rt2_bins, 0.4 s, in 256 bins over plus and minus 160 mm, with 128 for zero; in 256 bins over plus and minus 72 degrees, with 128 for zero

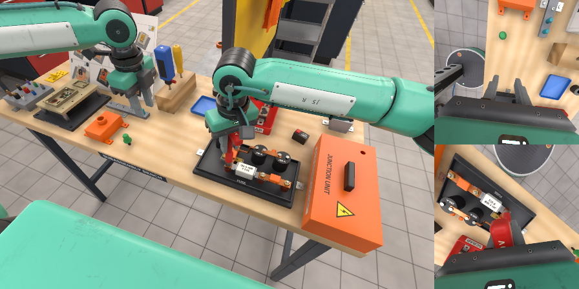R 465 108 122, 0 0 -100, -68 73 0, 21. L 482 355 170, -1 0 -100, 100 -7 0, 34. Base. Camera 129 27 543, 60 21 -77, 32 -95 0

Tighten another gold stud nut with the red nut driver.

0 128 127 127 128 128 42 255 128 128 128 128 128 128 176 128 128 128
